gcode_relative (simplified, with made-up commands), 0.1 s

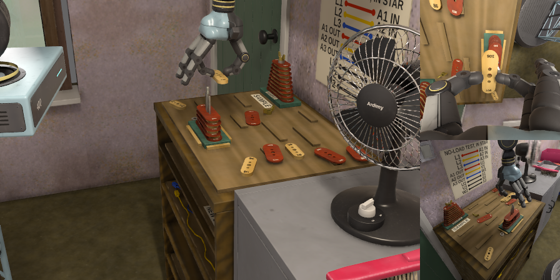R 556 357 193, -8 -2 -100, -97 -22 9, 23, tips 0 -25 158, 30 100 174, 0 21 160, -30 100 174. Camera 443 -1026 642, 6 90 -42, 100 -7 -1

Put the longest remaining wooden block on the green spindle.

G91 G1 X-5.7 Y0.4 Z-5.1 A0.0 B-0.2 C0.3 S8.1
